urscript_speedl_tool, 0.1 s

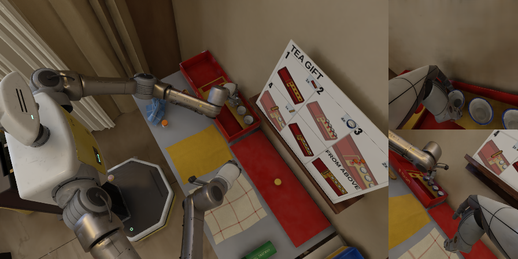R 77 986 227, 11 98 13, 64 -17 75, 35, tips 13 16 134, 16 86 136, 7 47 80, -11 43 71. L 142 1100 631, 25 97 -8, -28 0 -96, 28, tips 13 -18 134, 16 -76 136, 7 -49 68, -11 -47 60. Base. Camera 1169, -6 92 39, 100 6 0

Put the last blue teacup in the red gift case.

speedl(in_tool([0.000, 0.000, 0.000, 0.00, 0.00, 0.00]), a=5) # right
rq_move(170) # right
set_thumb([0.000, 0.000, 0.000]) # right
set_index([0.000, 0.000, 0.000]) # right
set_middle([0.000, 0.000, 0.000]) # right
set_ring([0.000, 0.000, 0.000]) # right
speedl(in_tool([-0.005, -0.002, 0.019, 0.00, 0.00, 0.00]), a=5) # left
rq_move(224) # left
set_thumb([0.000, 0.010, 0.010]) # left
set_index([0.000, 0.000, 0.000]) # left
set_middle([0.000, 0.000, 0.000]) # left
set_ring([0.000, 0.000, 0.000]) # left
set_base([0.000, 0.000, 0.00])
